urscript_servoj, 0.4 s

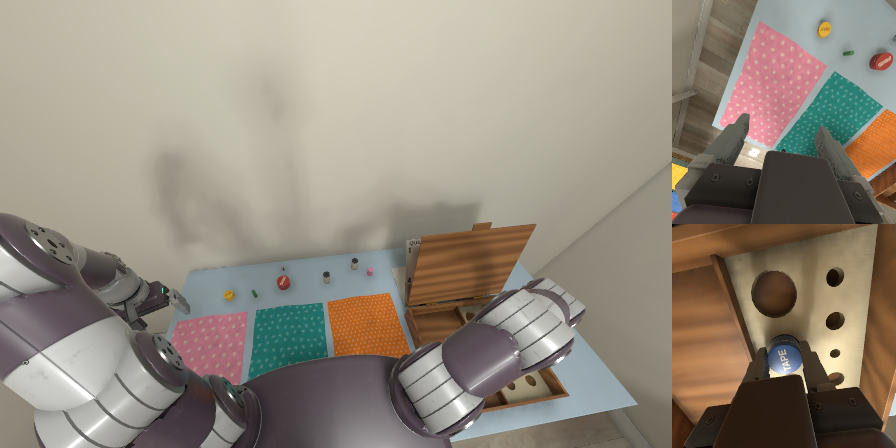R joints 71 55 49 47 3 29 -74, 211 -601 50, 3 0 -100, 1 -100 0, 44. L joints 41 14 13 117 0 36 -22, 307 404 334, 1 0 -100, 34 -94 0, 94. Torso joints 852. Base. Camera 21 -12 929, 68 -9 -72, -14 -99 0
servoj([1.2331, 0.9607, 0.8586, 0.8159, 0.0550, 0.5013, -1.2870]) # right
rq_move(134) # right
servoj([0.7215, 0.2374, 0.2273, 2.0495, 0.0030, 0.6205, -0.3788]) # left
rq_move(0) # left
set_torso([0.852])
set_base([0.000, 0.000, 0.0000])

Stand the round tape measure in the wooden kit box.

servoj([1.2330, 1.0106, 0.8439, 0.7867, 0.0555, 0.4951, -1.2875]) # right
rq_move(146) # right
